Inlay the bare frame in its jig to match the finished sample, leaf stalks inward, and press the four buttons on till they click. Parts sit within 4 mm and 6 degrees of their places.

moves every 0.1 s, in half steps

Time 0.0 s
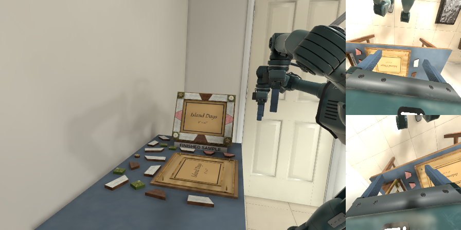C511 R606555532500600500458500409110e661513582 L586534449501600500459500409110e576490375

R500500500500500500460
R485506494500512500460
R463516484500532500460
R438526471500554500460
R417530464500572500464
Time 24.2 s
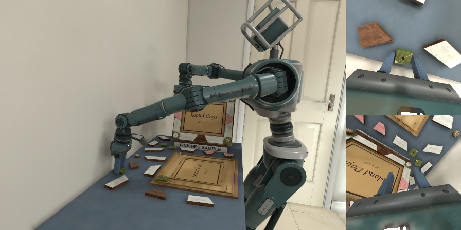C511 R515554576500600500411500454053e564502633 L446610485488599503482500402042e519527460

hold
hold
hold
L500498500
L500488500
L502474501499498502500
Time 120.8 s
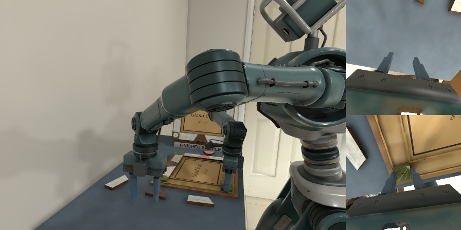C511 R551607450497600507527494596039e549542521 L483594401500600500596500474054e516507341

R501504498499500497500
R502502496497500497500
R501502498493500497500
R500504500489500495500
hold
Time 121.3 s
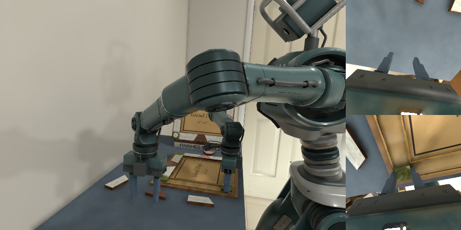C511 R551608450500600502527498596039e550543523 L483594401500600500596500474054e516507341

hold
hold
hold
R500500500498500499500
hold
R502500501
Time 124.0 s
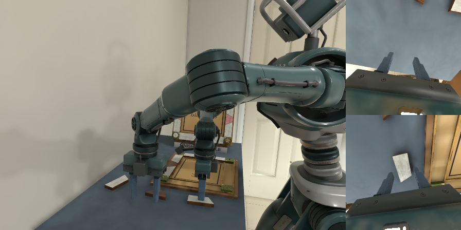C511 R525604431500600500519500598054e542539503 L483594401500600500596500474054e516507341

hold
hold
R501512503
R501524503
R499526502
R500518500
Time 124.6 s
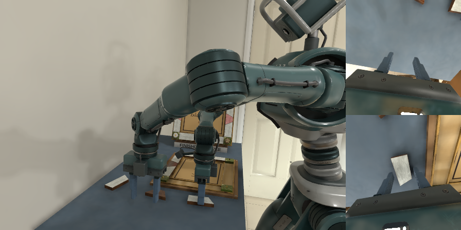C511 R525608431500600500519500598054e543541503 L483594401500600500596500474054e516507341

R503512499
R500508500500498500476
hold
R500500500500500500500
hold
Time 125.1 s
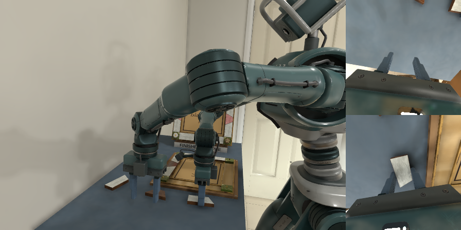C511 R525610431500600500518500598039e543542503 L483594401500600500596500474054e516507341

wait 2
R500498500
R500486500
R499472502
R494458508498502499500
R489450521496504500500
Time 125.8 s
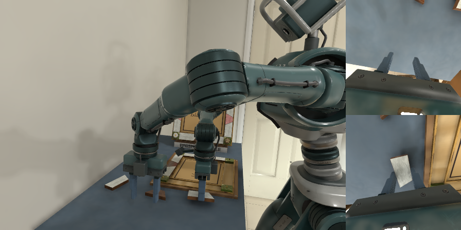C511 R525604432500600500519500598039e542539504 L483594401500600500596500474054e516507341

R472454549493504501500
R459464574493506501500e511470575
R452480586491506500500
R452494586490506502500
R454510580492506503500
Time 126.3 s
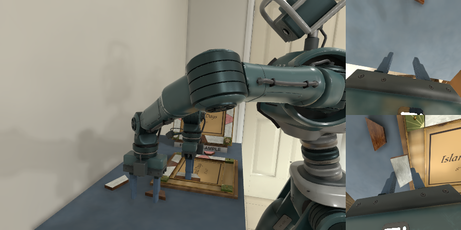C511 R516596449499600492523508597039e546534523 L483594401500600500596500474054e516507341

R462520568495506502500
R475528543497504501500
R487530520497502501500
R495522507
hold
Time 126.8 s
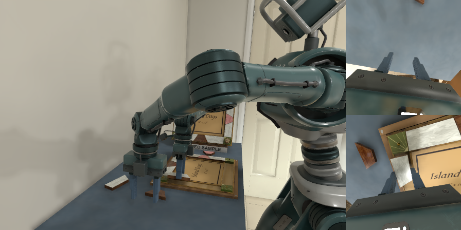C511 R508603462497599488527512596039e551536530 L483594401500600500596500474054e516507341

R500500500
hold
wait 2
R500510500
R502518501502500501500
R502518501
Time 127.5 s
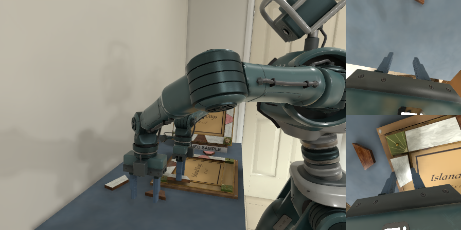C511 R508604462497599488527512596039e551537529 L483594401500600500596500474054e516507341

R499514502
R498508504
R499504506
R498504506508500497500
R497504501517500496500
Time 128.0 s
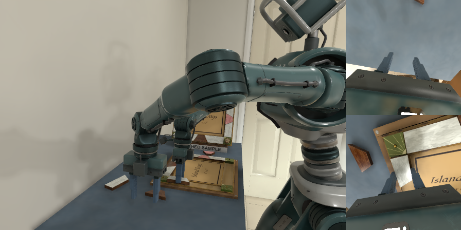C511 R508607463497599489527511596039e551537528 L483594401500600500596500474054e516507341

R497506501517500496500
R498504499512500497500
hold
R500500500
hold
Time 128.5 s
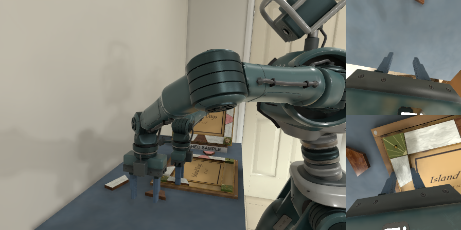C511 R508608462500600501527499596039e548537523 L483594401500600500596500474054e516507341

hold
R500500500500500500510
R500500500500500500509
hold
hold
R500498500
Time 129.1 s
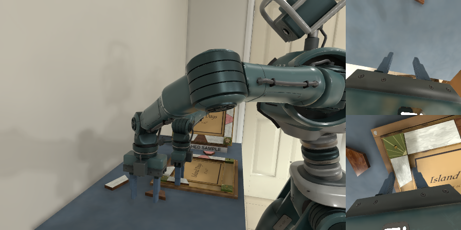C511 R508608463500600500527500596048e548537524 L483594401500600500596500474054e516507341

R500488500
R498474504500504500500
R496462520500522500500
R491456542500542500506
R483460573500566500500
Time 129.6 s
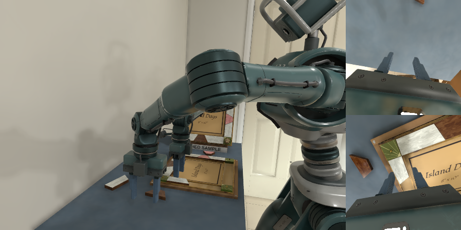C511 R507600467500600501542500591048e549533528 L483594401500600500596500474054e516507341

R478470597498580499500
R476480601498578499500
R478486591500570500500
R483492569501548498500
R489496550501526498500
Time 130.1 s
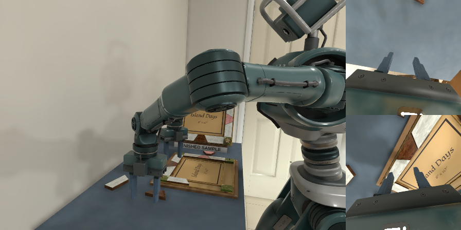C511 R501594491500600500589500547054e557531540 L483594401500600500596500474054e516507341

R495498526500510500500
hold
hold
hold
hold
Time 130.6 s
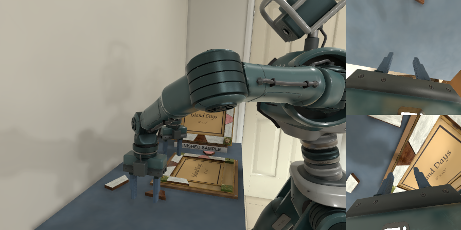C511 R501594495500600500591500542054e558531542 L483594401500600500596500474054e516507341

hold
B503496500
B508488500
B514480500
B518474500
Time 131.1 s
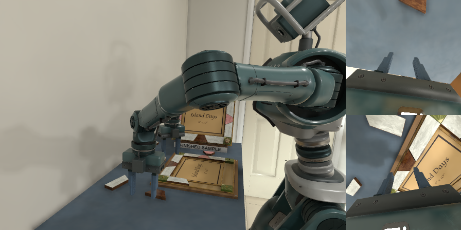C511 R498594501500600500590500543054e556531547 L480594408500600500596500474054e514507346

B521471500
B522470500
B521471500
B518474500
R500500500 B514479500
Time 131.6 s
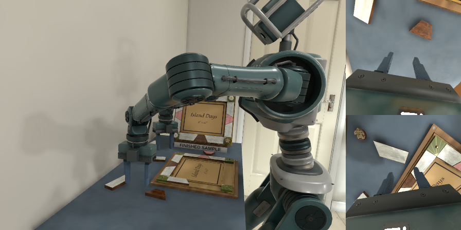C511 R492594520500600500590500543054e550531565 L473594426500600500596500474054e507507364

B509487500
hold
hold
hold
hold
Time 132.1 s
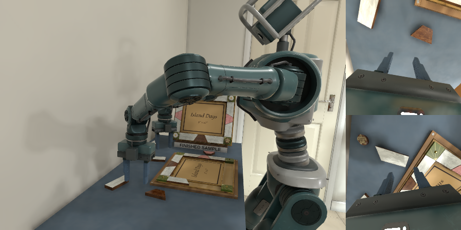C511 R491594522500600500590500543054e548531569 L473594428500600500596500474054e506507368

hold
hold
hold
R474502519500512500500
R449502543499524502500
R435494570498534504500
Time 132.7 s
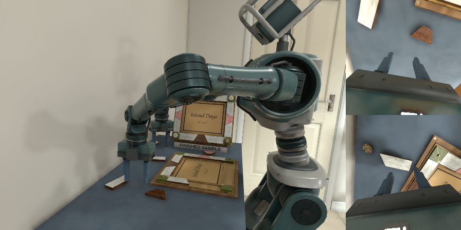C511 R486595526500600500594500534054e547531568 L473594428500600500596500474054e506507368

R430486592500544504500
R432484606500548504500
R441490610500548504500
R464510613501548503500
R486528612501548503500
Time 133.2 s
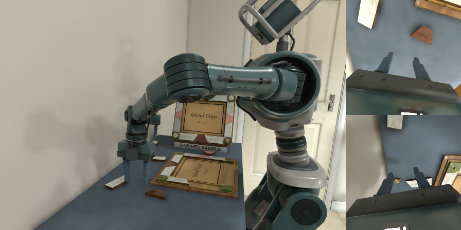C511 R470593554497600500600503491054e545528566 L473594428500600500596500474054e506507368

R506526616502548505500
R520514620502546505500
R522512610503532503500
R518520593501516503500
R512530558
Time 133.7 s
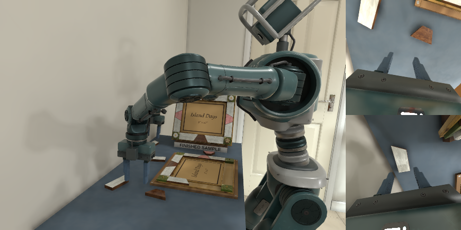C511 R474598582494600502591506460054e550530571 L473594429500600500596500474054e506507368

R508536532502500501500
R503524512
hold
hold
hold
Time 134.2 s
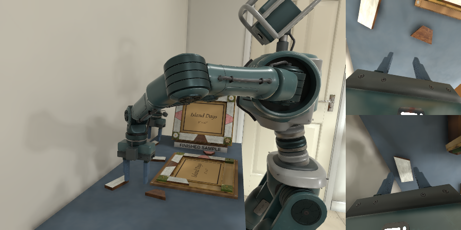C511 R476604588494600503591507459054e550532570 L473594428500600500596500474054e506507368

hold
hold
R498500499
hold
R499498497
hold
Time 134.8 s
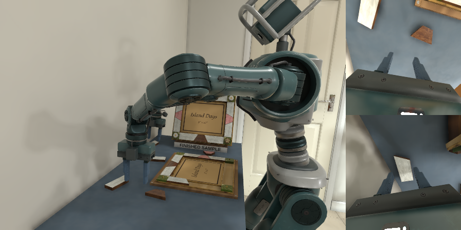C511 R475603588494600503591507459054e550532570 L473594429500600500596500474054e506507368

R500500500
hold
R500508500
R503520499
R503526497
R503524499
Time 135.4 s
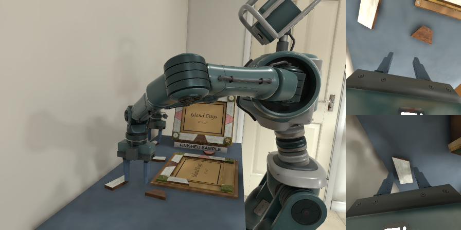C511 R476606587494600503591507459054e550533569 L473594429500600500596500474054e506507368

R500516500
R500510500
R500504500500500500476
hold
hold
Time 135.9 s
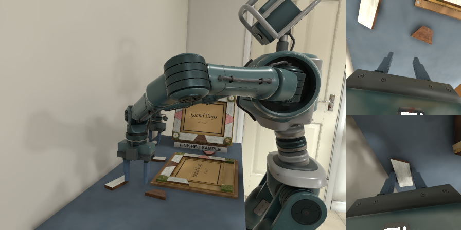C511 R476609587494600503591507459043e549534568 L473594429500600500596500474054e506507368

hold
hold
hold
R500494500
R500480500
R498462495500498500500
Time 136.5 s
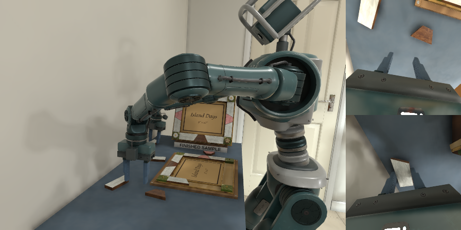C511 R476608587494600503591507459039e550534569 L473594429500600500596500474054e506507368

R497446481500494500500
R493434456501484503500
R488432423501474503500
R483436399499466502500
R483444388500462500500
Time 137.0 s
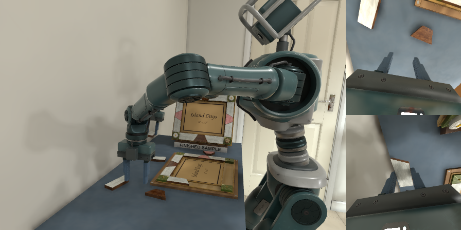C511 R472589569491600502598509480039e552527574 L473594428500600500596500474054e506507368

R491454385499462502500
R503464382499464502500
R519472380499464502500
R534476382499464502500
R546482385497464501500
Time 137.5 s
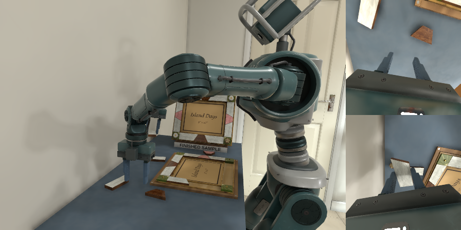C511 R477580536489599499598511515039e549525572 L473594428500600500596500474054e506507368

R556488387497464501500e493496495
R563494390497464501500
R569494392497462501500
R573496397499462502500
R575494402499464502500
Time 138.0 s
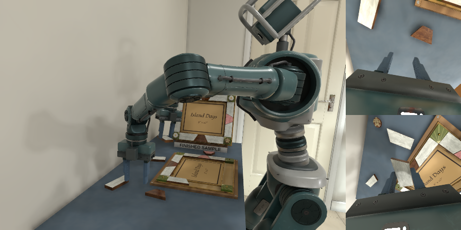C511 R494578507488599494587514548039e547526570 L473594428500600500596500474054e506507368

R586488408498464499500
R594482419498462499500
R598484429497464501500
R600494435497464501500
R591514431498464499500e479512469
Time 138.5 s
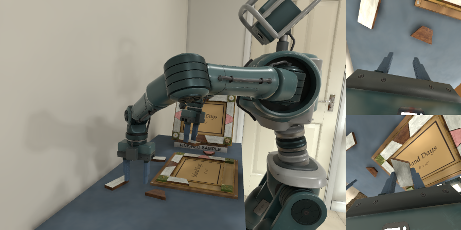C511 R520576486489599489565516575039e544527565 L473594429500600500596500474054e506507368

R570540415498462499500e467524446
R548558403497462501500
R539566401497464501500
R533568410496466500500
R529570423496468500500
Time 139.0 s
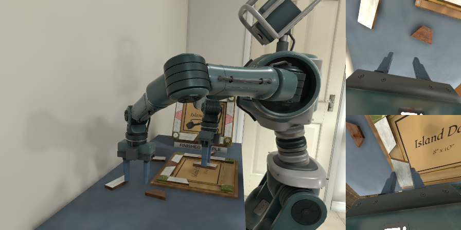C511 R532593460494599484536517592039e536537546 L473594428500600500596500474054e506507368

R519564445497476501500
R510552467499486502500
R504534486
R502516496498498499500
hold
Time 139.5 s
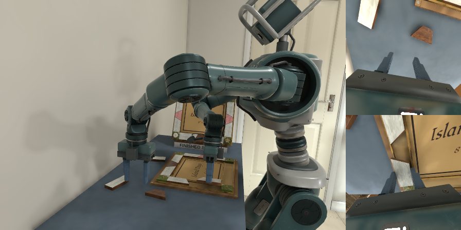C511 R535603454495598482526518595039e536544538 L473594429500600500596500474054e506507368

R499500502500500500500
hold
hold
R498508499499500502500
R498518499
R498520499
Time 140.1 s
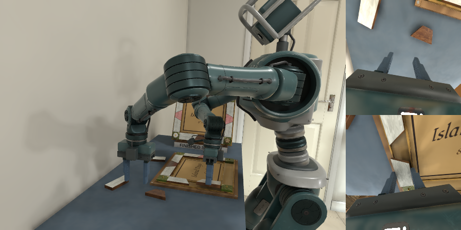C511 R534605454495598482526519595039e536545539 L473594428500600500596500474054e506507368

R499514502
R501506503
R505502504
R506502502507502499500
R502504501517502496500
